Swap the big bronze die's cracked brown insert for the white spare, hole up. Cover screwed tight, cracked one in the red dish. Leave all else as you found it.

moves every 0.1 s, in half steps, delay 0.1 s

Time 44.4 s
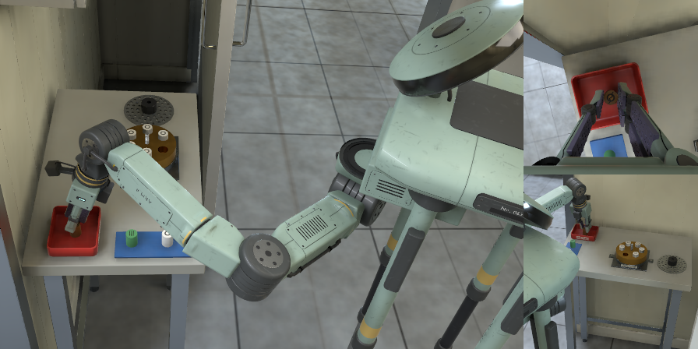C543 R432754471469595504512500599022e525721423

R500504500500500500511
hold
hold
hold
hold
hold
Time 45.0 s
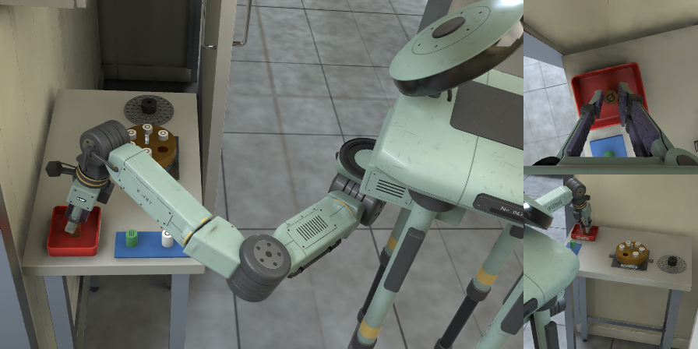C543 R432754471469595504512500599027e525721423

hold
hold
R500476500500500500511
R506452499498498501500
R537440499495496502500
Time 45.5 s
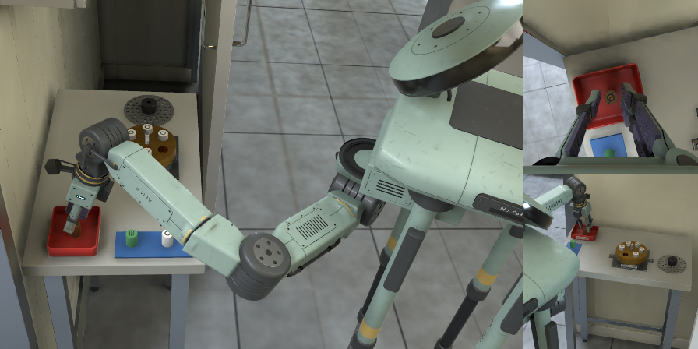C543 R432751471469595503512500599035e525720423

R571442497490494507500
R601456495489494505500
R618476494492494501500
R622494495497494497500
R620502495501494493500
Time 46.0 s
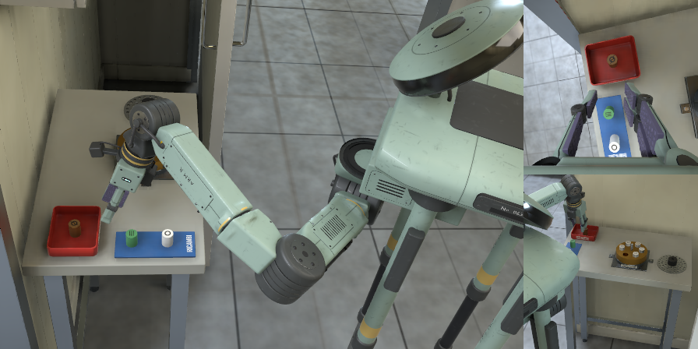C543 R455740470465594494507508599045e538712417

R618506494509496490500
R603510496513498490500e563534464
R574518498512498493500e545534474
R539524498507498495500
R515518500
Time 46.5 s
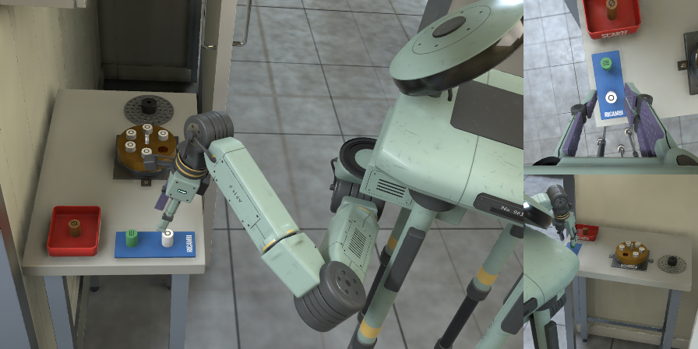C543 R480743469470595500504501600045e555716407

hold
hold
hold
hold
R500516500500500500491
R500530500
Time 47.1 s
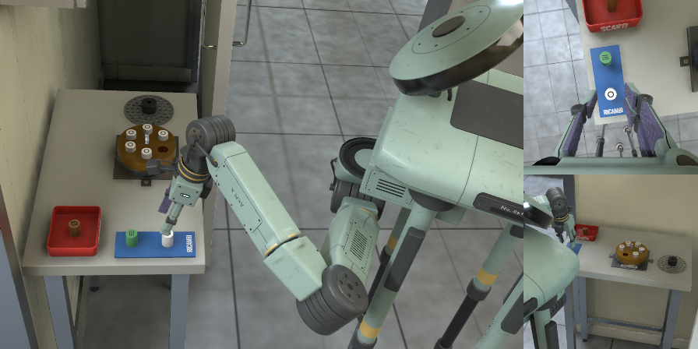C543 R481744469471596501504500600045e557718406

R500538500
R500536500
R500528500
R502518499
R502510499
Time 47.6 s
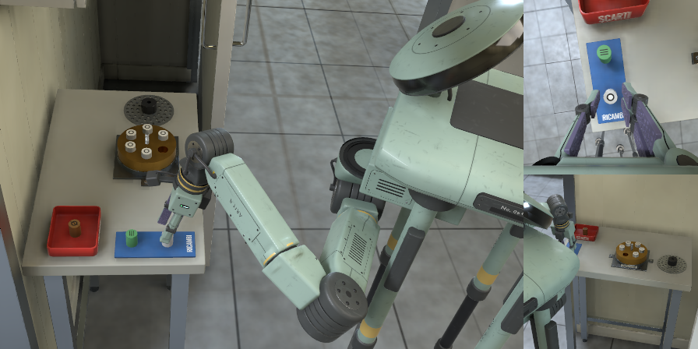C543 R481753469471596501504500600036e557722405

R500502500
hold
R500498500500500500479
R500500500
hold
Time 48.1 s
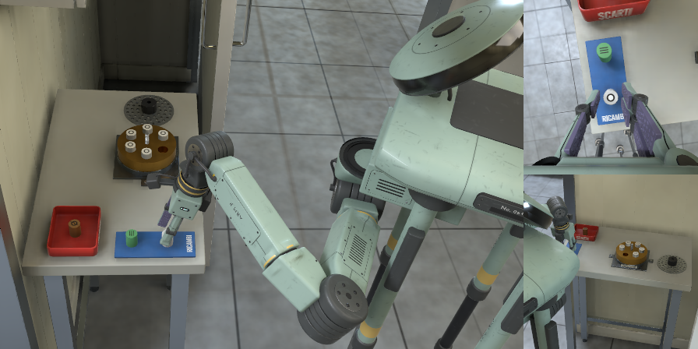C543 R482754469471596501504500600034e558723405

hold
hold
hold
hold
hold
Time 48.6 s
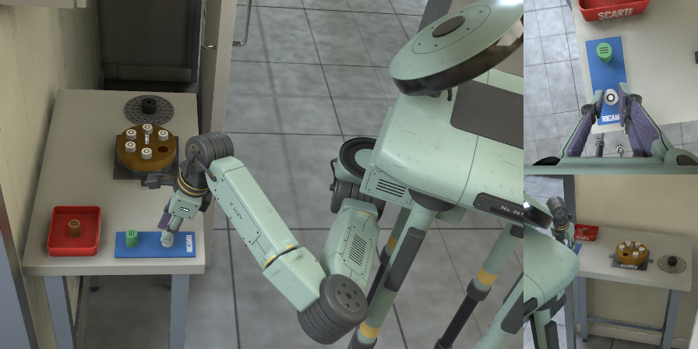C543 R481754469471596501504500600023e558723405

hold
hold
R500474500
R499446503500504500490
R496416517492520501500e482442519
R493404540483538501500e475408533
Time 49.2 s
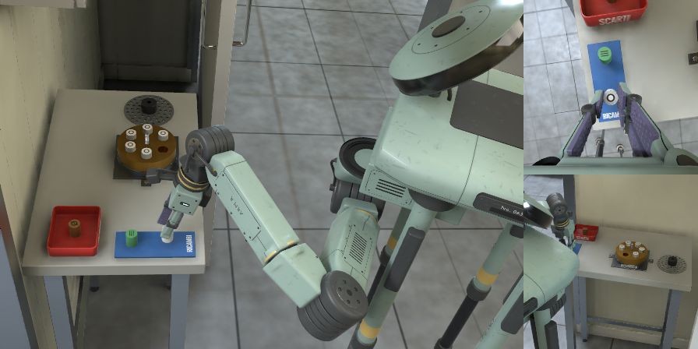C543 R481748469471596501504500600022e557720406

R487418575479552503500e450412546
R482444604482558504500
R479474621484562503500
R479490627488566503500
R480498629496568500500
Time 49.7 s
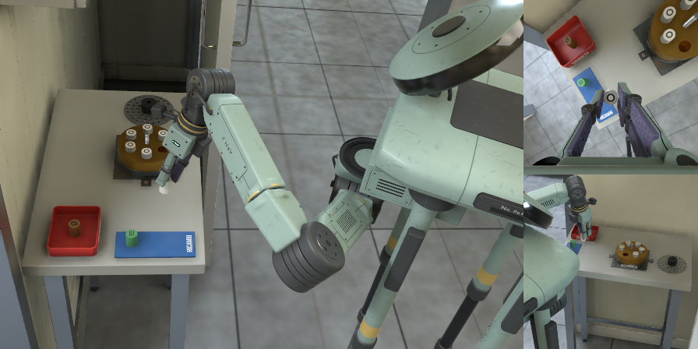C543 R478731490469595499549516586022e542702418

R479502631500570496500
R479510627511566486500
R481520622519566479500
R485534591520558480500
R492544556515546489500
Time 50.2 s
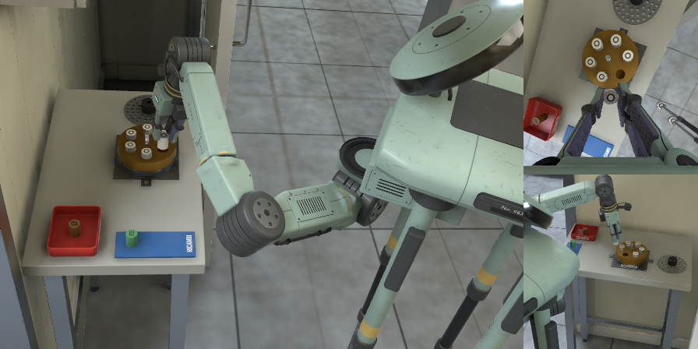C543 R473732524483597520591507541022e517706436

R497546528508528494500
R499538507
R500522500
hold
R502500499500500500500
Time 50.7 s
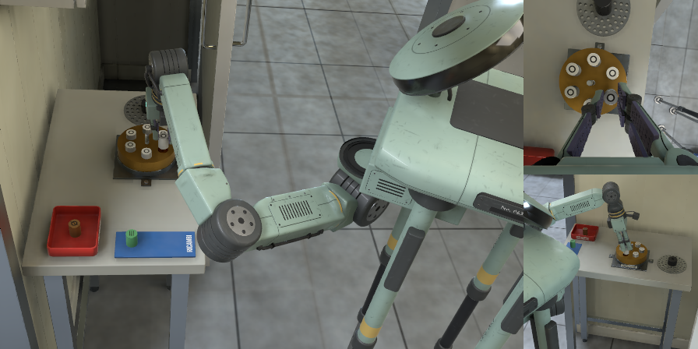C543 R472742532494596528598500520022e511716439

R502500499
hold
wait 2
R499500498
R498504496
R498506496
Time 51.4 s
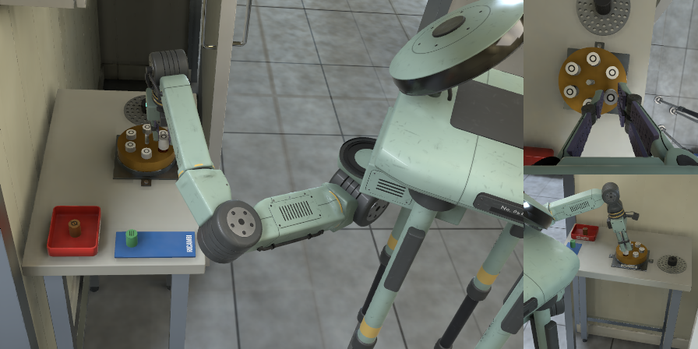C543 R472742532494596528598500520022e512716439

R499510498
R500510500
R500512500
R500512500
R500512500
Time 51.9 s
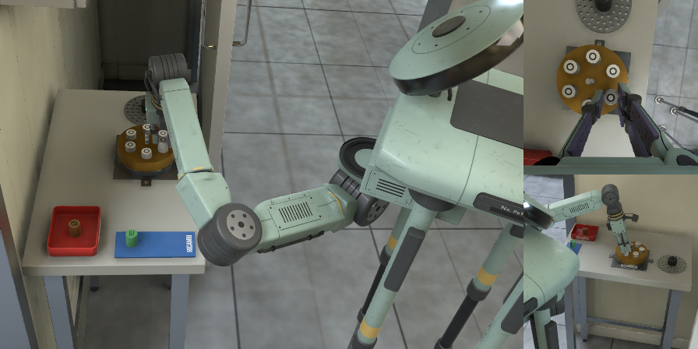C543 R472744532494596528598500520022e512718438

R500510500
R500512500
R500512500
R500512500
hold
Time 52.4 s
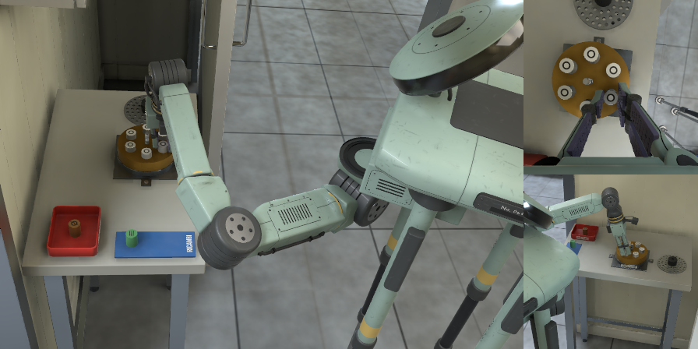C543 R472748532494596528598500520022e512719437

hold
R500502500500500500512
hold
hold
hold
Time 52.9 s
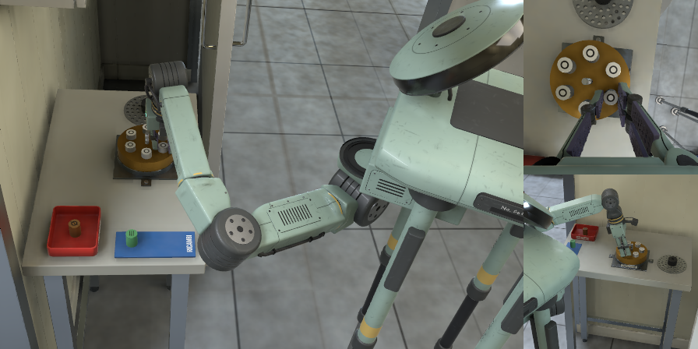C543 R472749532494596528598500520026e512720437

hold
hold
R500476500
R498452505500496500526
R490436528496474502500
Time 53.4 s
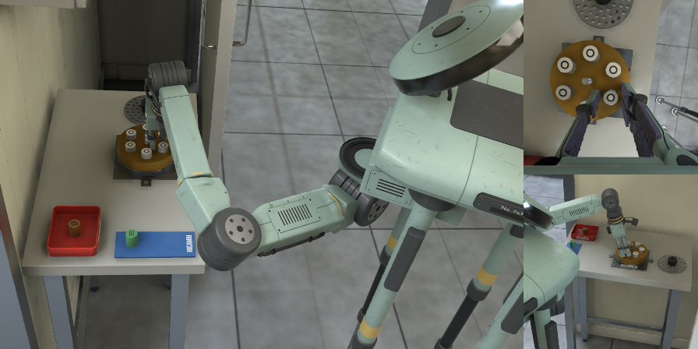C543 R472747532494596528598500520034e512719437

R481438556495448504500
R472458586499424512500e480424579
R466478607503408516500e467448600
R463492619516400506500e454484614
R464500618527400492500e455510611
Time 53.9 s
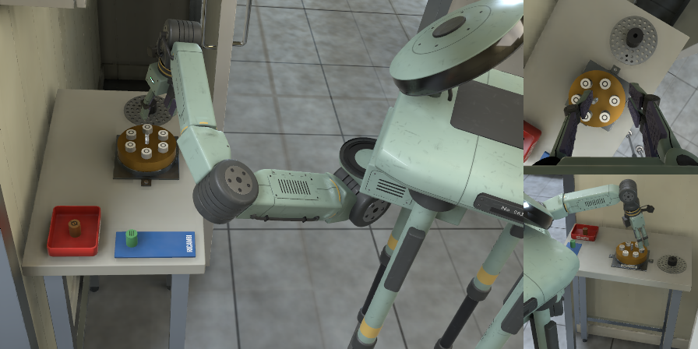C543 R466734549475595519574506567061e507703455

R465514614527400477500e462510622
R468528612520400465500e471506637
R476550589500406456500e482512648
R484568564485412452500e493518649
R493566534487436464500e497518602
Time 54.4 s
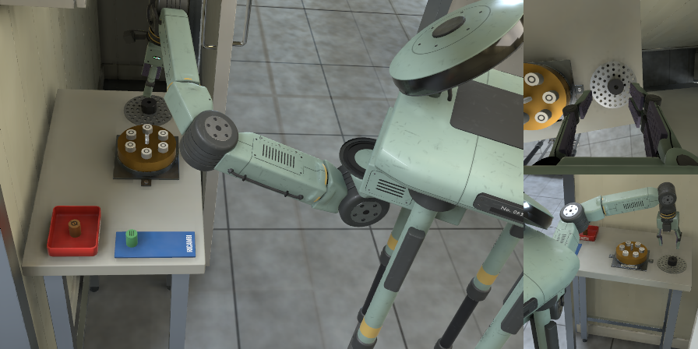C543 R458739577484598510491488599060e498704490

R499550512492460482500
R500530500497478493500
hold
hold
hold
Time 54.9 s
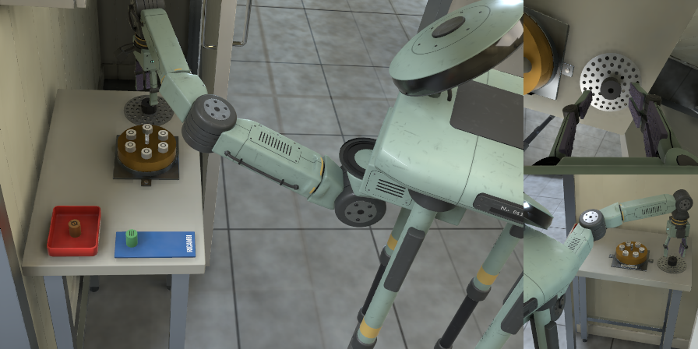C543 R457750582501600500455500590060e498708504

hold
R500516500500500500492
R503532501
R503540501
R500538500500498500500
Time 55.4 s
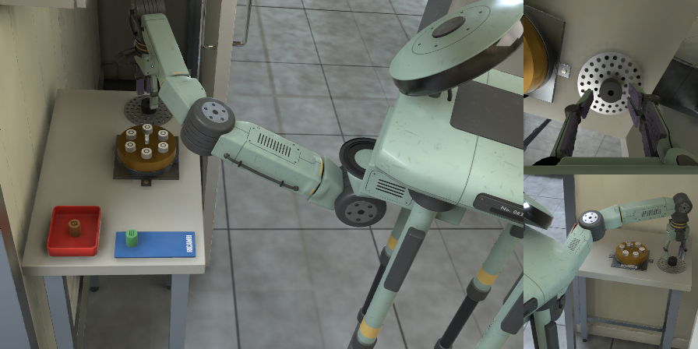C543 R457755582501600500456500590053e497710503

R500530500
R500520500
hold
R500502500
R500500500500500500473
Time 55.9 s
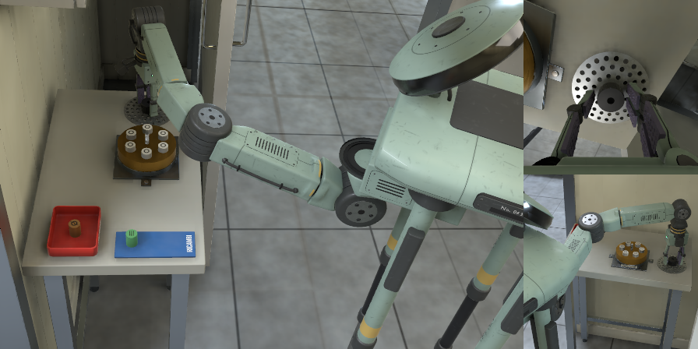C543 R457760582501600500455500589052e496713502

hold
hold
hold
hold
hold
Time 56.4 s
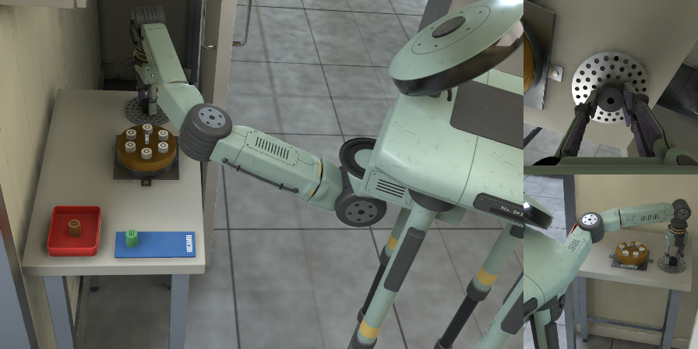C543 R457760582501600500455500589037e496713502

hold
hold
hold
hold
R500478500
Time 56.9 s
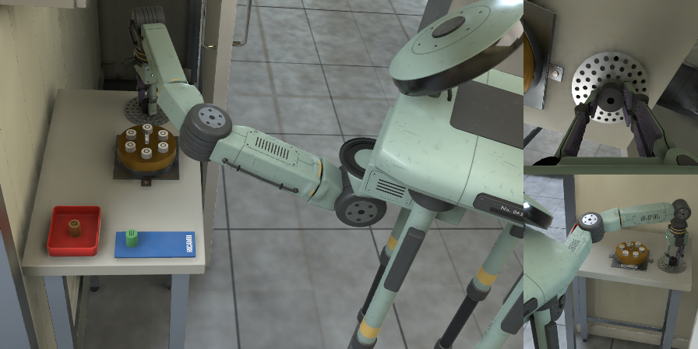C543 R457760582501600500455500589037e496713502

R500450500
R502414499501494502500
R502394490501484502500
R506398458500466500500
R508420422500450500500
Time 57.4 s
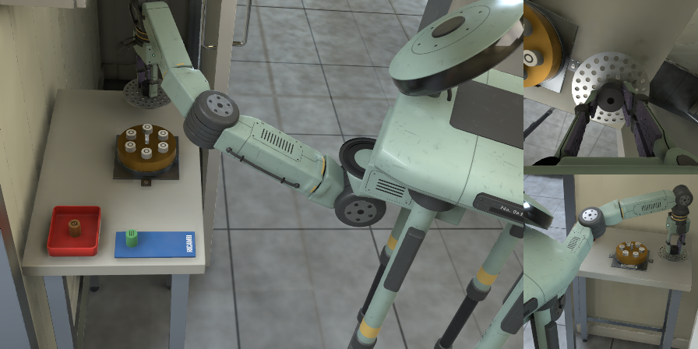C543 R457742581500600501448499585037e499705504

R508448394500438500500
R512474383499434498500
R513492379499430498500
R512502381499432498500
R512510392499434498500e527494401
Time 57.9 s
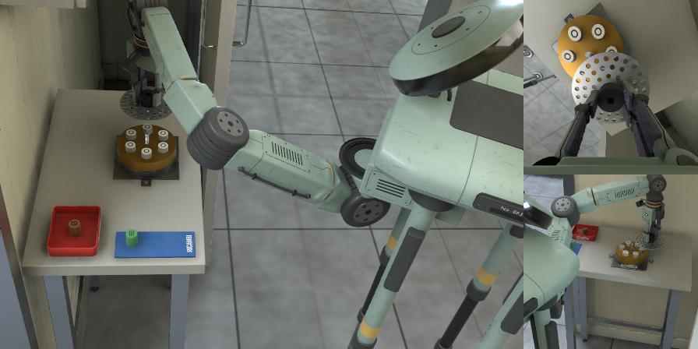C543 R460733552499600501409499542037e503696479

R510516413499440498500
R506524449499458498500
R503528477499476498500
R502518495499490498500
hold
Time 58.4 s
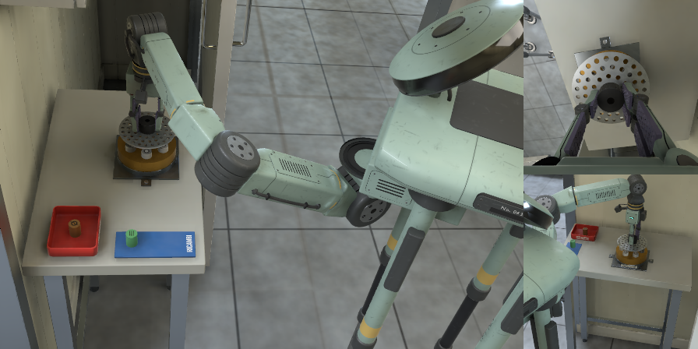C543 R462739537500600500400500504037e508695461

hold
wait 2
R497498499500494500500
R497500499500482500500
R498504501500478500500
R498508501
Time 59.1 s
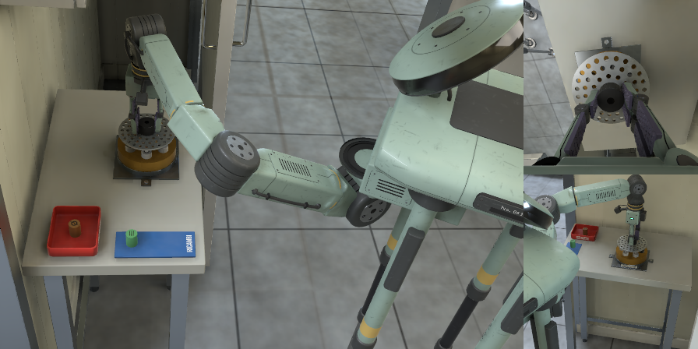C543 R461739536500600500400500498037e508695461

R500510500
R500510500
R500510500
R500508500
R500506500
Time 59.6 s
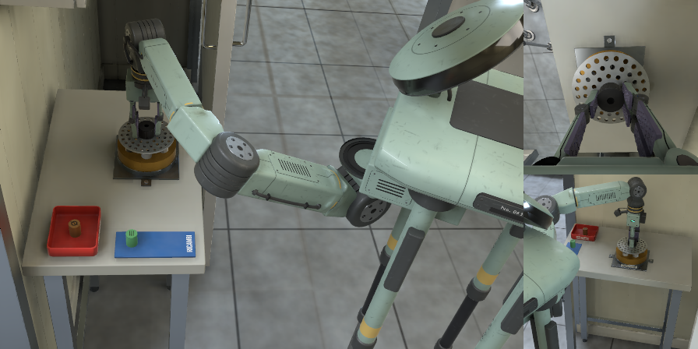C543 R461742537500600500400500492037e508696461

hold
hold
R499500498500536500500
R499500498500574500500
R499500498500600500500
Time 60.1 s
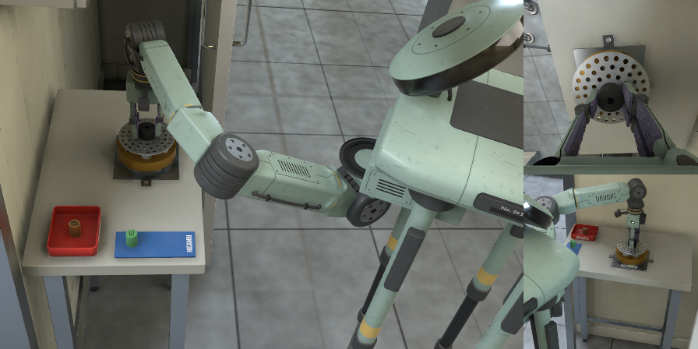C543 R461743537500600500400500502037e507697460

R500500500500614500500
R499500498500622500500
R499500498500622500500
R499500498500620500500
R500500500500622500500
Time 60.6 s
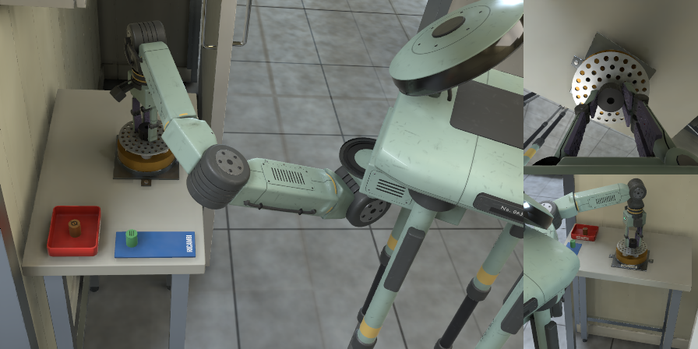C543 R462743537500600500450501587037e504704460

R500500500500624500500e497512497
R500500500500620500500
R500500500500618500500e497510499
R500500500500622500500e504494498
R500500500500622500500
